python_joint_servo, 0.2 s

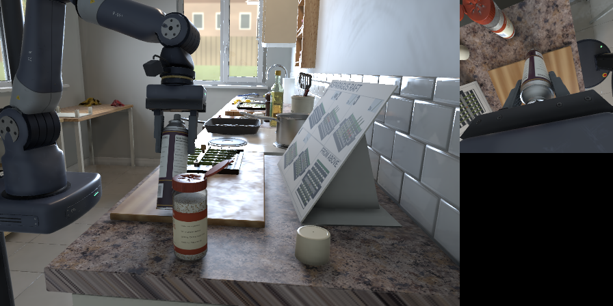R joints 15 25 83 -15 69 80, 483 -169 137, 1 -25 -97, -100 0 -1, 53. Torso joints 496. Base. Camera 653 -812 285, -9 97 -23, 100 10 1
arm.servo_j([0.264, 0.432, 1.448, -0.256, 1.199, 1.390])
arm.gripper.move(0.053)
torso.move(0.496)
base.move(0.000, 0.000, 0.000)

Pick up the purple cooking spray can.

arm.servo_j([0.271, 0.446, 1.462, -0.260, 1.173, 1.400])
arm.gripper.move(0.051)
